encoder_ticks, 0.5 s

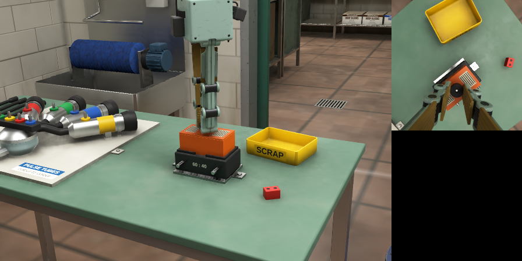R joints 38 49 82 0 49 10, 746 -557 117, 0 0 -100, 74 68 0, 27. Torso joints 163. Camera 1541 -139 424, -82 -46 -35, -47 88 -4
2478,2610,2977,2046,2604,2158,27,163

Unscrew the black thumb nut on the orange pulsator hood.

2479,2609,2976,2047,2604,1637,0,163
